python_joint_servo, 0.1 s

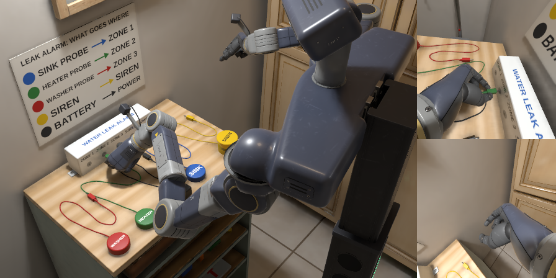R joints 81 91 -91 125 -144 78 -39, 489 -358 225, 67 18 -72, 26 -97 0, 12, tips 15 27 124, 15 66 125, 6 44 74, -10 40 66, -22 39 60. L joints 1 44 -50 69 -12 -89 150, 640 76 41, 69 -22 -69, -6 -97 25, 2, tips 13 -34 125, 16 -56 126, 7 -45 62, -10 -43 56, -22 -42 51. Torso joints 626. Base. Camera -196 806 1072, 41 -62 -67, -85 -53 -2
right.servo_j([1.420, 1.595, -1.586, 2.182, -2.507, 1.354, -0.678])
right.gripper.move(0.012)
right.move_thumb(0.015, 0.027, 0.124)
right.move_index(0.015, 0.066, 0.125)
right.move_middle(0.006, 0.044, 0.074)
right.move_ring(-0.010, 0.040, 0.066)
right.move_little(-0.022, 0.039, 0.060)
left.servo_j([0.015, 0.765, -0.878, 1.196, -0.214, -1.550, 2.616])
left.gripper.move(0.002)
left.move_thumb(0.013, -0.034, 0.125)
left.move_index(0.016, -0.056, 0.126)
left.move_middle(0.007, -0.045, 0.062)
left.move_ring(-0.010, -0.043, 0.056)
left.move_little(-0.022, -0.042, 0.051)
torso.move(0.626)
base.move(0.000, 0.000, 0.000)

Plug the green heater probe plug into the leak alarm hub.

right.servo_j([1.418, 1.594, -1.587, 2.178, -2.507, 1.352, -0.679])
right.move_middle(0.006, 0.043, 0.074)
right.move_ring(-0.010, 0.040, 0.065)
right.move_little(-0.021, 0.039, 0.060)
left.servo_j([0.021, 0.768, -0.877, 1.190, -0.206, -1.516, 2.601])
left.gripper.move(0.001)
left.move_thumb(0.015, -0.048, 0.121)
left.move_index(0.018, -0.043, 0.121)
left.move_middle(0.006, -0.045, 0.063)
left.move_little(-0.021, -0.041, 0.051)
